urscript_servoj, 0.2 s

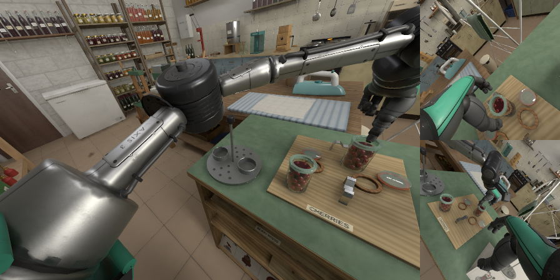R joints 122 75 -64 128 -83 92 -141, 423 -219 252, -1 0 -100, 96 27 -1, 70, tips 15 4 125, 24 89 126, 7 89 125, -10 40 66, -21 39 60. L joints 119 3 -92 64 79 -68 44, 640 -112 146, -1 1 -100, -94 35 1, 70, tips 15 -4 124, 24 -89 126, 7 -89 125, -10 -41 66, -21 -39 59. Torso joints 148. Base. Camera 191 51 380, 64 50 -58, 53 -84 -14
servoj([2.1213, 1.3116, -1.1180, 2.2305, -1.4540, 1.5998, -2.4540]) # right
rq_move(69) # right
set_thumb([0.015, 0.004, 0.125]) # right
set_index([0.024, 0.089, 0.126]) # right
set_middle([0.007, 0.089, 0.125]) # right
set_ring([-0.010, 0.040, 0.066]) # right
set_little([-0.021, 0.039, 0.060]) # right
servoj([2.0802, 0.0611, -1.6062, 1.1220, 1.3773, -1.1892, 0.7749]) # left
rq_move(69) # left
set_thumb([0.015, -0.004, 0.124]) # left
set_index([0.024, -0.089, 0.126]) # left
set_middle([0.007, -0.089, 0.125]) # left
set_ring([-0.010, -0.041, 0.066]) # left
set_little([-0.021, -0.039, 0.059]) # left
set_torso([0.148])
set_base([0.000, 0.000, 0.0000])

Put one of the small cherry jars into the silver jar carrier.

servoj([2.1217, 1.3102, -1.1187, 2.2289, -1.4543, 1.6010, -2.4534]) # right
rq_move(67) # right
set_index([0.024, 0.090, 0.126]) # right
set_middle([0.007, 0.090, 0.125]) # right
set_ring([-0.010, 0.040, 0.067]) # right
servoj([2.0804, 0.0616, -1.6067, 1.1240, 1.3733, -1.1858, 0.7792]) # left
set_ring([-0.010, -0.040, 0.066]) # left
set_base([0.000, 0.000, -0.0001])
